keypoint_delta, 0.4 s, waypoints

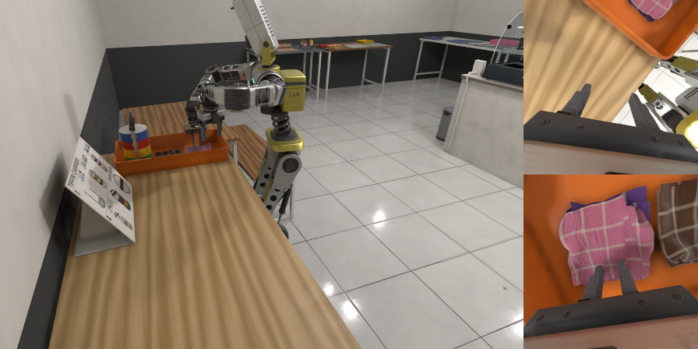R -356 722 1678, 3 99 -10, -94 -1 -34, 26. L -226 558 1392, -5 100 7, 77 0 64, 69. Base. Camera 760, 0 48 88, 100 0 0

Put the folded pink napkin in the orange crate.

R500502500 L501499497500501499500501498 B500500500
